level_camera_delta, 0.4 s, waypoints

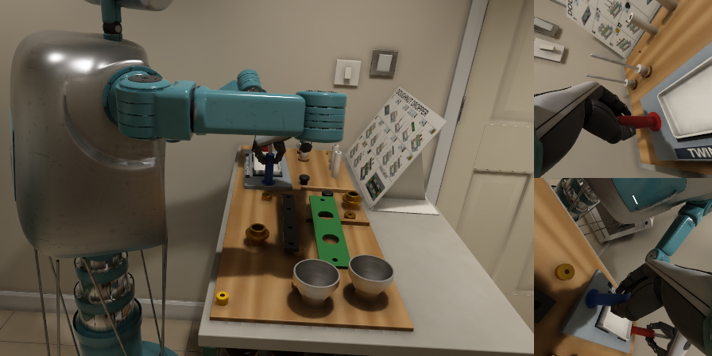R 36 436 1105, 8 88 47, -99 1 16, 18, tips 14 30 124, 21 63 126, 4 63 125. L 27 434 1356, -20 89 42, -90 1 -44, 18, tips 15 -29 124, 22 -61 126, 4 -62 125. Base. Camera 532, 3 41 91, 100 -7 0

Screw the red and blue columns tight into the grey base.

R499500501500543500485t502516495i499488496m500495498 L496501501499609502485t501484496i499513496m500505498 B500500500
